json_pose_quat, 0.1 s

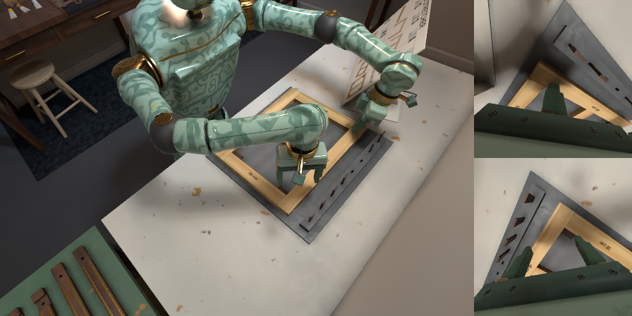R 676 -124 84, 7 0 -100, -70 -71 -5, 83. L 687 160 50, -16 -17 -97, 44 -90 9, 0. Base. Camera 835 -447 688, -44 36 -82, 70 71 -7
{"right": {"position": [0.676, -0.124, 0.084], "rotation": [0.014, -0.925, 0.379, -0.030], "gripper": 0.083}, "left": {"position": [0.687, 0.160, 0.050], "rotation": [0.067, 0.969, 0.218, -0.096], "gripper": 0.000}, "base": [0.000, 0.000, 0.000]}

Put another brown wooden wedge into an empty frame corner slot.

{"right": {"position": [0.679, -0.113, 0.090], "rotation": [0.013, -0.983, 0.173, -0.053], "gripper": 0.043}, "left": {"position": [0.687, 0.160, 0.051]}}
